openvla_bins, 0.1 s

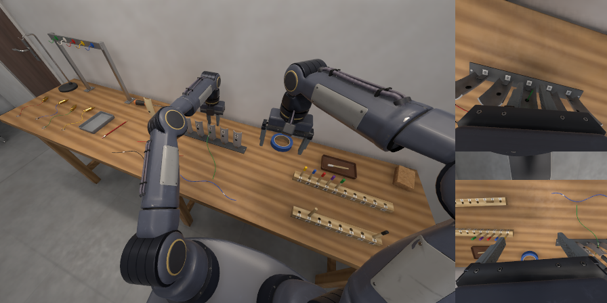R 170 -18 548, 0 64 77, -95 -23 19, 110. L -71 -148 881, 0 65 76, 98 16 -14, 33. Camera 683, 0 -64 -77

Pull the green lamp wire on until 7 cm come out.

128 128 128 128 128 128 255 128 128 128 128 128 128 76
